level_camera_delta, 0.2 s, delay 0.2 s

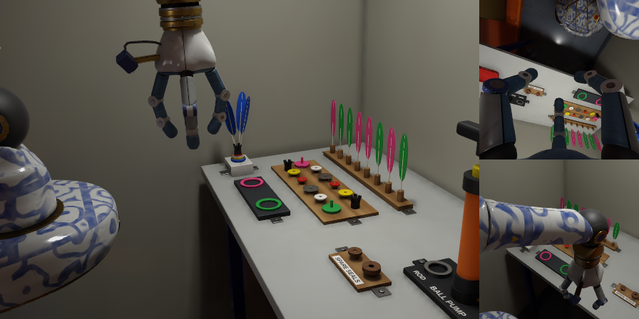R -83 205 696, 0 100 0, -11 0 99, 62, tips 0 -46 147, 31 18 147, -31 18 147. Base. Camera 475, -2 35 94, 100 6 0

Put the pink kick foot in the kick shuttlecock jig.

R501500501500500500465t500520500i484491500m516491500 B552524500
